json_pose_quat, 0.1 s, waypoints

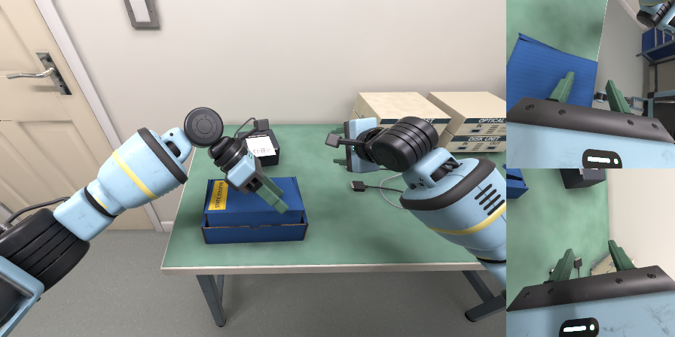R 667 -226 145, 79 13 -60, 59 11 80, 63. L 510 -59 127, -27 -71 -65, -92 -1 40, 59. Base. Head -1 42. Camera 207 -1 489, 74 -1 -67, -1 -100 0
{"right": {"position": [0.667, -0.226, 0.145], "rotation": [0.290, 0.576, 0.684, 0.340], "gripper": 0.063}, "left": {"position": [0.510, -0.059, 0.127], "rotation": [0.395, 0.700, -0.581, 0.132], "gripper": 0.059}, "base": [0.000, 0.000, 0.000], "head": [-0.015, 0.737]}

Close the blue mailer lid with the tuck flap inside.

{"right": {"position": [0.666, -0.226, 0.145], "rotation": [0.287, 0.574, 0.685, 0.345], "gripper": 0.064}, "left": {"position": [0.500, -0.060, 0.107], "rotation": [0.343, 0.693, -0.605, 0.189]}, "head": [-0.019, 0.744]}
